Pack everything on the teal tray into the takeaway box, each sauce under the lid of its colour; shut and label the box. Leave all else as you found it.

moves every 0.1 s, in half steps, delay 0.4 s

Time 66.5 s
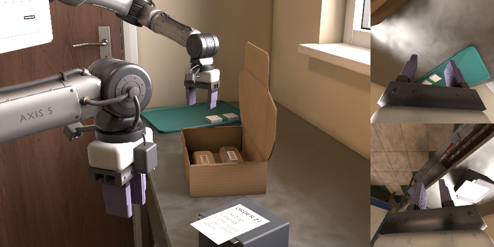C519 R476581392500600500540500592030e405539351 L510592571497600501417497556062e456521623

L541516592499534498500
L541516592501536497500
L540516590501536497500
L537514583501532497500e519512489
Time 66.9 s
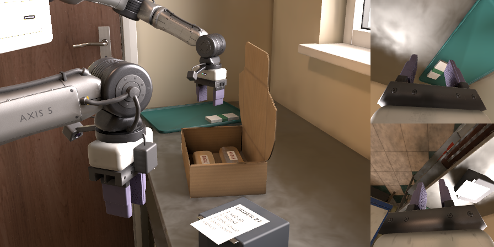C519 R476581392500600500540500592030e405539351 L519595591498600500435498576062e453516625

L523508551501520497500
L509502515
hold
hold
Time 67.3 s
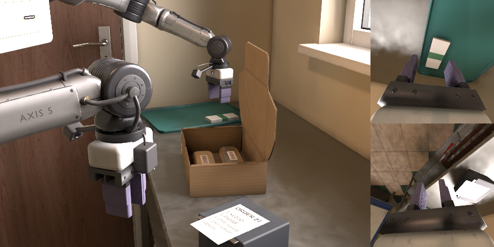C519 R476581392500600500540500592030e406539351 L527599612499600500457500590062e454518624

hold
hold
L501530502
L503558501
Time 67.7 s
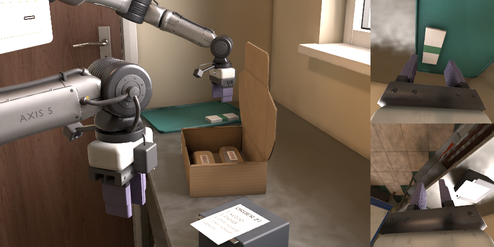C519 R476581392500600500540500592030e406539351 L530599616500600500462500593062e456519623

L502566499
L502556499
L503546501500500500500
L501534502
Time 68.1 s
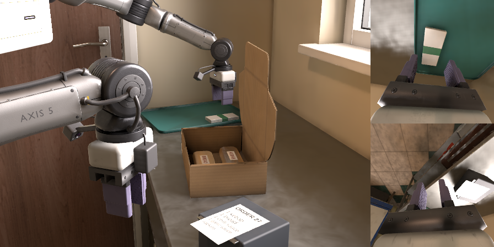C519 R476581393500600500540500592030e406539351 L530604616500600500462500593062e456520623

L500518500
L500506500
hold
L500500500500500500484
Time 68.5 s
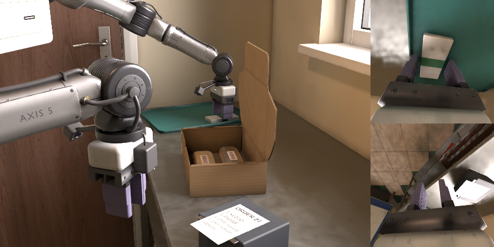C519 R476581392500600500540500592030e406539351 L530615616500600500462500593062e459528618

L500500500
hold
hold
hold
hold
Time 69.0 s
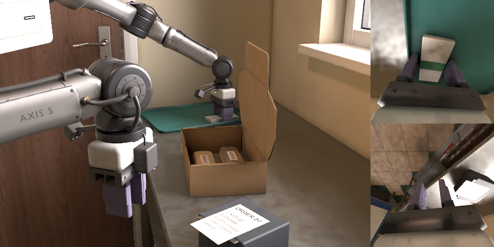C519 R476581392500600500540500592030e406539351 L530617616500600500462500593062e459530617

L500494500
L500470500
L500444500500500500496
L501432502
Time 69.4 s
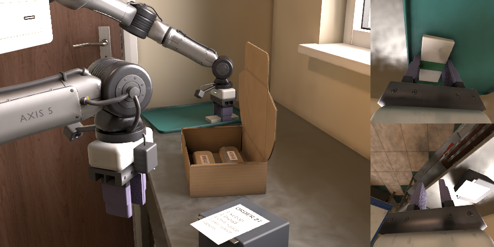C519 R476581392500600500540500592030e406539351 L530617616500600500462500593049e459530617

L501436502
L500462500
hold
hold
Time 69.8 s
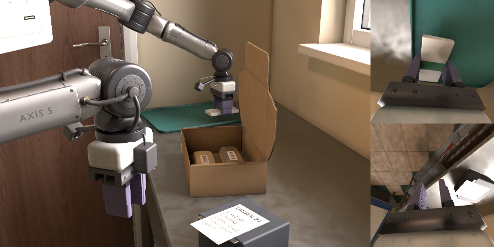C519 R476581392500600500540500592030e406539351 L530609616500600500462500593049e458526620

hold
hold
hold
L481492460500504500500
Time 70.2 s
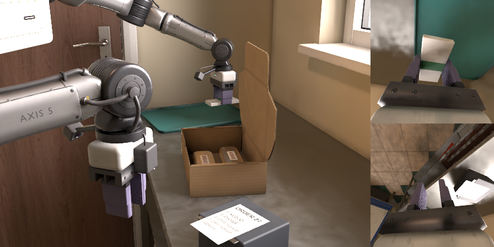C519 R476581392500600500540500592030e406539351 L530602616500600500462500593049e457521622

L464482419500508500500
L456480405500510500500
L457482404498510501500
L458480406498510501500
L457480404500510500500
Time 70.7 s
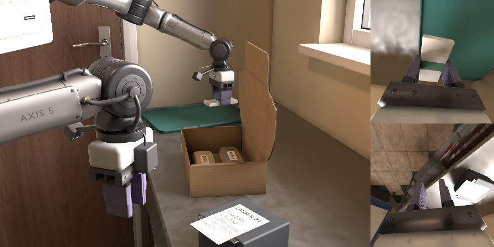C519 R476581393500600500540500592030e406539351 L528601610500600500464500593049e456520623

L457482404500510500500
L462484404498510501500
L474484401498510501500e522524482
L486488399500510500500e532536472
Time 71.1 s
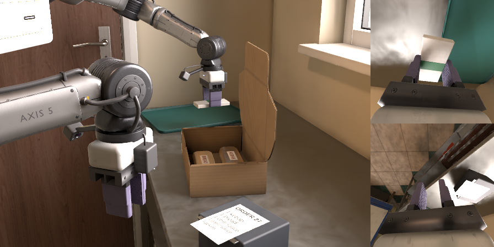C519 R476581392500600500540500592030e406539351 L518596589500600500471500596049e453516625

L501492395500510500500
L510496396501508502500
L520498397500506500500
L525500397500506500500
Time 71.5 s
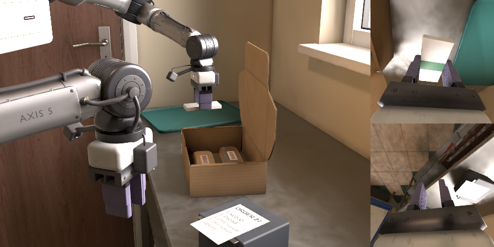C519 R476581393500600500540500592030e406539351 L511593568500600500479500598049e455519624

L526500399500506500500
L526500399500506500500
L524502400499508498500
L523510402499508498500
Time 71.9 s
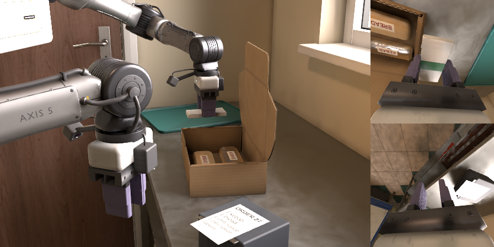C519 R476581392500600500540500592030e406539351 L514592545500600500485500599049e465531613

L520532428e531526435
L514554457500502500500
L507560484
L501556497
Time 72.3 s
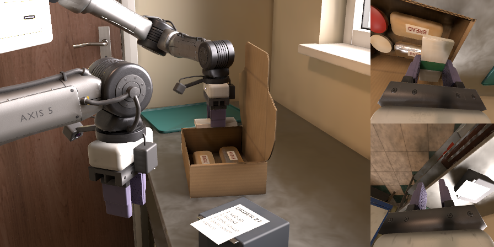C519 R476581392500600500540500592030e406539351 L519592523500600500490500600049e476542595

L500546500
L500534500
L500518500
hold
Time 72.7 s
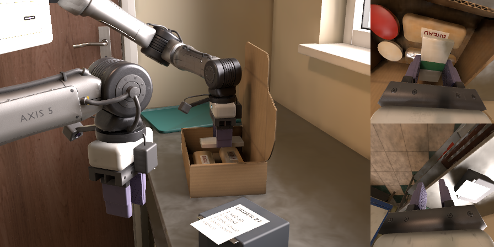C519 R476581392500600500540500592030e406539351 L522603514500600500492500600049e480547584

hold
hold
hold
L501500502500500500512
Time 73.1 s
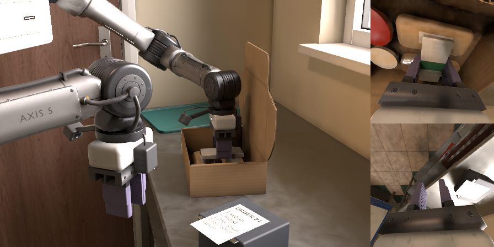C519 R476581392500600500540500592030e406539351 L522609514500600500492500600049e479550582

hold
L500500500
hold
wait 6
R508496509502492499505 L498484501
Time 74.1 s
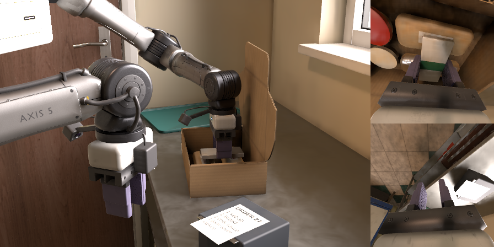C519 R476581392500600500540500592030e406539351 L522609514500600500491500600049e479550582

R524488528502478496500 L498456501
R536480541502466496500 L493430509499506498500
R541478545502464496500 L482414520499518498500
R538480545504464495500 L476416530496528498475
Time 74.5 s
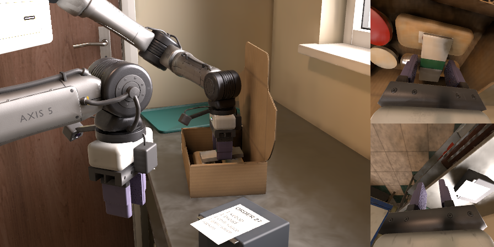C519 R476581393500600500539500592030e406539351 L521609514500600500492500600061e479550582

R534482542504464495500 L483430534496532498500
R534480542502464496500 L493444535495532496500
R537480543502464496500 L501456532495534496500
R537480543504464495500 L503464533495536496500
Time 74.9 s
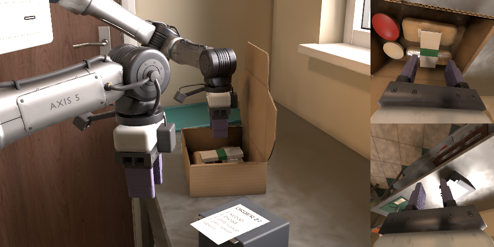C519 R484577401503600503516497599035e413539355 L519593517502600499501501600061e479545588

R535480544504464495500 L504466535495536496500
R535480544504464495500 L505466536495534496500e487460538
R537480543504466495500 L506466538497534495500
R537480543504466495500 L508464537497536495500
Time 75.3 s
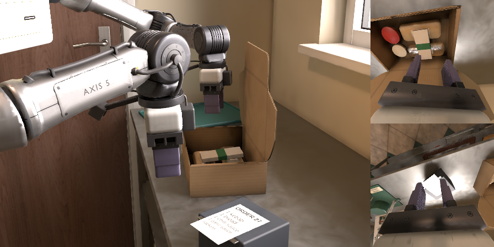C519 R492573411505600506487494599035e423539360 L517582524504600495526504596043e477537598

R534480542502464496500 L507464535495536496500
R534480542502464496500 L507466535495534496500
R537480543504464495500 L506466538495536496500
R537480543504464495500 L506464538495536496500
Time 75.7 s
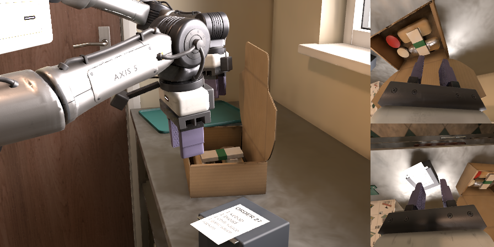C519 R500568420506599511461492592035e433538365 L519574533506599490551505586036e474529606

R535480544504464495500 L505464536494534494500
R535480544504466495500 L505466536497534495500
R534480542504466495500 L506466538497536495500
R536480541504464495500 L507466535495536496500
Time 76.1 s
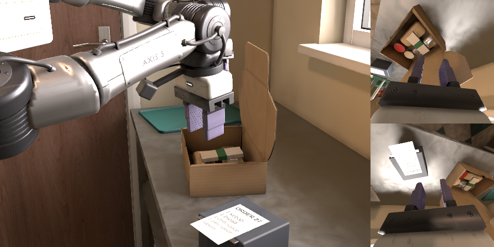C519 R507564428505599514440492579035e442535372 L520567540506599486571506571036e470522613

R537478543503464493500 L509468534495536496500
R535480544503464493500 L516472530495536496500
R534480542502466496500 L527478526497534495500
R536480541502466496500 L550488514497532495500
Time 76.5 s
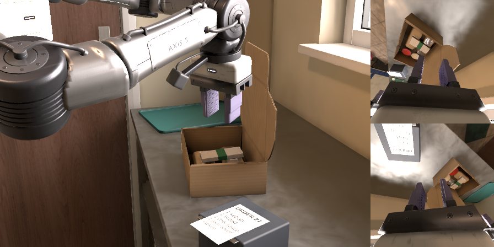C519 R516559439504598519418492557035e450532380 L521558549505598480589505546036e466515618

R536480541504464495500 L579502500495528496500
R541484538504464495500 L574510491498520497500
R550490538504466495500 L537508492
R557498538502468496500
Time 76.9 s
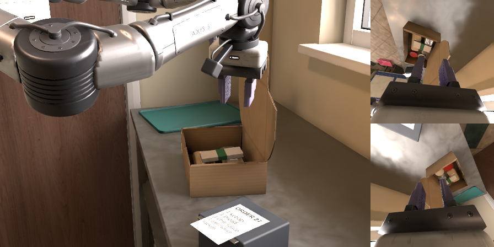C519 R524555449501598522406494533035e458527390 L526553555502597476598503520036e464512620

R564508534502474496500
R568510529501478495500
R547508516500486496500
hold
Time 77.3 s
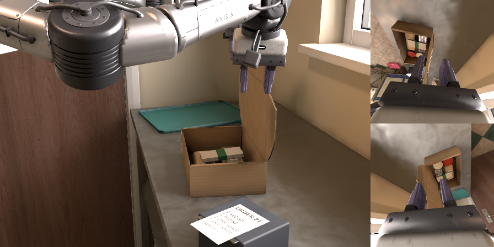C519 R534552457498597525400496506035e465522402 L538554554501597474600502508036e472517613

hold
R499500498500500500500
hold
R501500502
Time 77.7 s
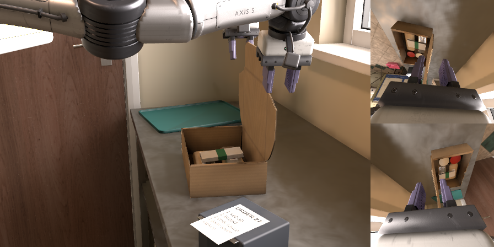C519 R546554462496597526400498492035e471514420 L538554554501597475600501509036e472517613

hold
hold
R499528505502500499495 L500518496500500500495
R496556514501500497500 L501536490499500498500
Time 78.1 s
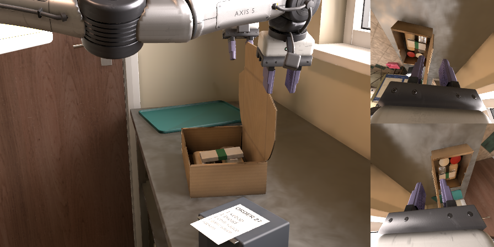C519 R546554462496597526400498491035e471514421 L538554554501597475600501509036e472517613

R493568516 L497546488
R493562516 L497544488
R498538508 L499542487
R502510503499500498470 L500540488501502497500
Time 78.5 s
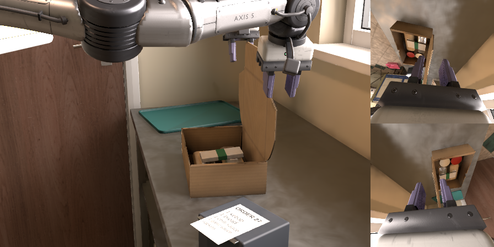C519 R546558463497596526400499491035e471515421 L538557553501597474600501509036e472517613

L500526493
L501508497500500500500
R498500501
L500498500500500500470
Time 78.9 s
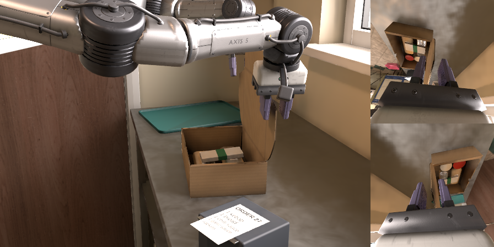C519 R545568466497597526400500491026e470522424 L537566550502597474600501509031e472521612

R500500500 L500500500e501492502
hold
hold
hold
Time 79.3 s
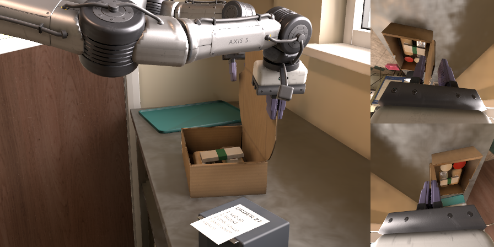C519 R545568466498597525400500491002e470522424 L538568550502597474600500508031e472523611

hold
hold
hold
R494500501502518499500e496506474 L493500497500484500500
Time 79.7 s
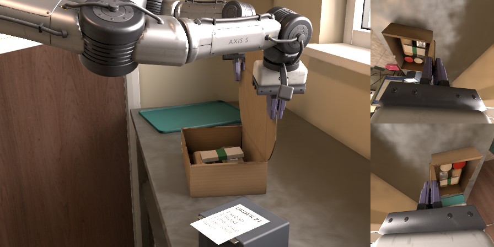C519 R545568466498597525400500491002e470521424 L538568550502597474600500508008e472522611

R487500501502534499500 L486500496500468500500
R482500501502538499500 L483500494500462500500
R485500502501538502500 L484500493500462500500
R486500504501538502500 L487500494498462501500
R485500506501538502500 L487500494498462501500
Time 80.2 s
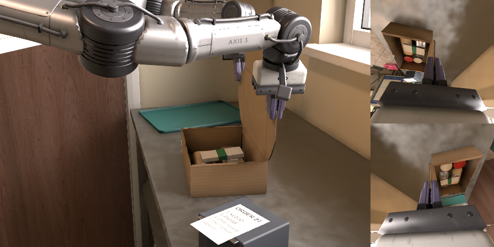C519 R544568466499597525400500497002e469522422 L537568550503597474599500513002e471521612

R485500506500538500500 L488500491498460501500
R486500508500538500500 L488500491498462501500
R487500510501538502500 L488500488500462500500
R487500510501538502500 L488500488500462500500
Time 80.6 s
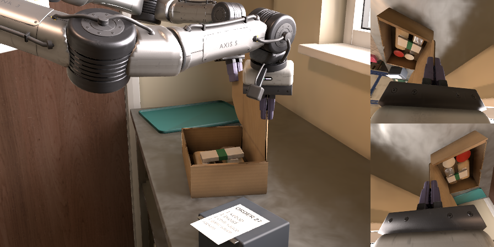C519 R541568466507597525403500526002e467526414 L534568549511597477591500541002e468520615

R487500510500538500500 L488500488498462501500
R487500510502538499500 L489500486500462500500
R488502512501536497500 L489500486499462498500
R487502513501536497500 L489500486498464497500
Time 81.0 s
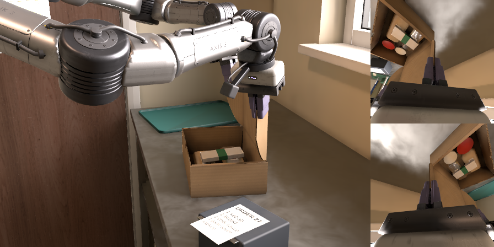C519 R537568467514597522415500553002e465530410 L531569547517597481575499566002e467521615

R487502513502536496500e495510496 L489502486500464496500
R485504514501536495500 L488502484499464494500
R485504514503536493500 L487502482499464494500
R485504514505536492500 L487504482498464492500
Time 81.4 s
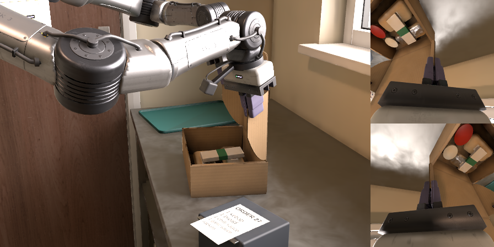C519 R535568469521596517434501575002e463533409 L528569544523596487553499585002e467522615

R485506514504536491500 L488504484497464490500
R485506514504536491500 L488504484497466490500
R487506513506534490500 L488506484496466489500
R485508514506532487500 L488508484495466487500e505518488
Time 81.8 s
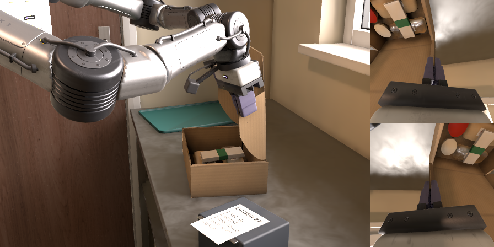C519 R531569472529595511458502591002e462536409 L526569541531595494527498596002e468525613

R483512510507530484500 L485510486495470484500
R480514510507524480500 L481514488498478480500
R474522504505512474500 L474520492500490472500
R468528498503500466500 L469526495503500466500
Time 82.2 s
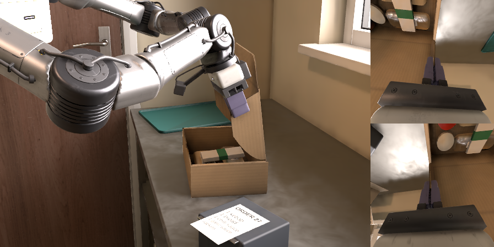C519 R528570475539592505484501599002e459541410 L523570538539592501499499600002e469530610

R466532494502494464500 L467530499505504465500
R469534495500494465500e458534464 L468532498506506466500
R474536495499494463500e459532471 L474532499507506465500
R476536495499494463500 L477534500507506465500
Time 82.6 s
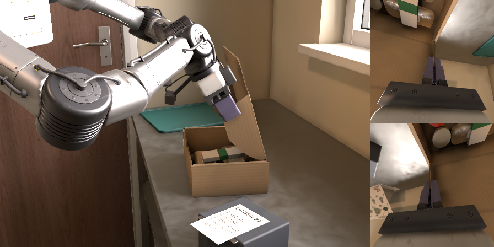C519 R524573477554584502502497600002e454548409 L519573535554584507482503598002e467534609

R479538496499494463500 L477536500507504465500
R482540497499496463500 L479538501507504465500
R482542497498496462500 L484538500506504464500
R485540498499496463500e460532498 L486536499506502466500
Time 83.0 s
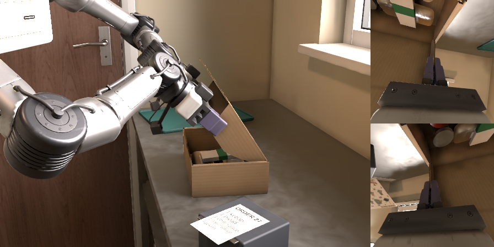C519 R517580476576565504497497600002e445556401 L512580535576565508487503599002e461540611

R490526499501498478500 L490522499504502479500
hold
hold
hold
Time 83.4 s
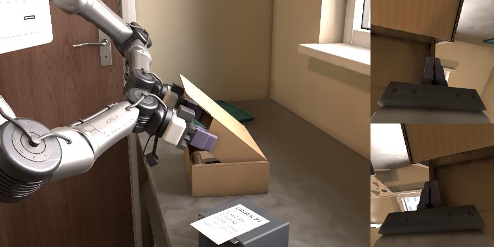C519 R513588475591542507493499600002e435565398 L508589535591541508491501600002e454548610

L502498499500500500518
hold
hold
hold
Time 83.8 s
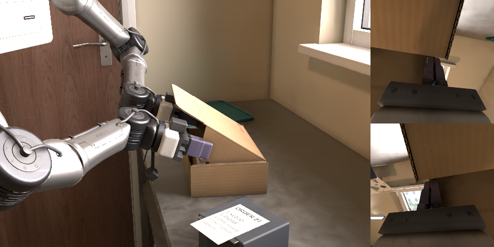C519 R512591475594533508492499600002e432567398 L507592535594532508492500600002e452551608

hold
hold
L494498501
L458486499e494498506
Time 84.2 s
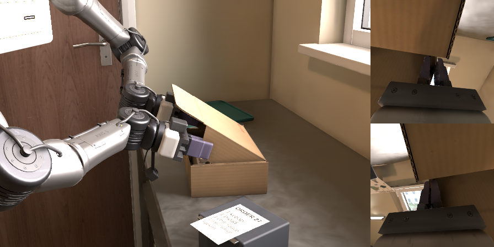C519 R512591475594533508492500600002e432567398 L507592535594532508492500600018e452551608

L424474501501502502480e483494515
L436472522509508507500e483468534
R501502502500500500500 L468478547516516511500
L493480562521522516500
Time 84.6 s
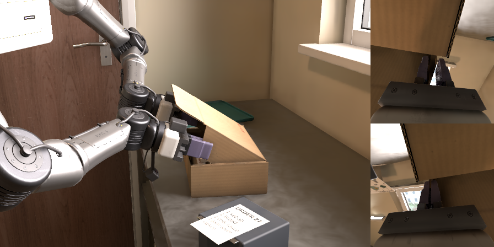C519 R512591475594533508492500600002e432567398 L505591535594532508492500600020e452551608

R501500502 L504482565524524516500
L514482555524524516500
L522482538524524516500
L529484522522524517500
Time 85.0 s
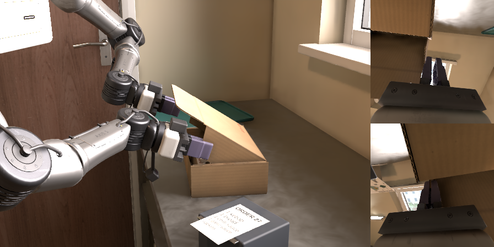C519 R512591475594532508492500600002e432567399 L494585541593538502501492600003e449543616

L533486513522522517500
L537484504524522516500
L541484499524524516500
L543484498522524517500
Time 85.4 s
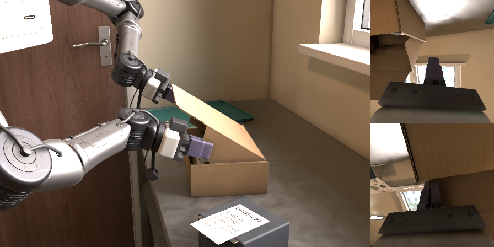C519 R512591475594532508492500600002e432567398 L498582552587549494521475595000e448523626

L542484496522524517500
L541484494524524516500
L540488493524524516500
L538492489522524517500
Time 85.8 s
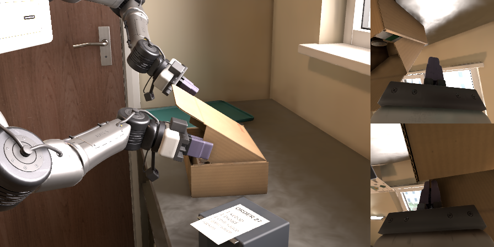C519 R512591475594532508492500600002e432567398 L506578552578562489541464584000e449514628

L538494482522524517500
L544502469524524516500
L550510454524524516500
L551520437524524516500e573546438
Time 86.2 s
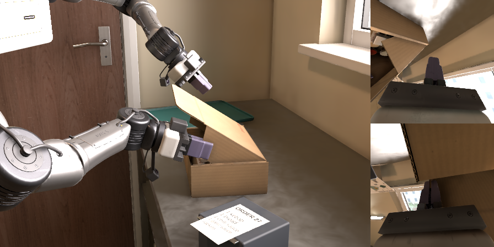C519 R512591475594533508492500600002e432567398 L515575551567573487560457567000e452512627

L548528425524524516500e579546425
L546530421524524516500
L545532422524524516500
L545534422524524516500
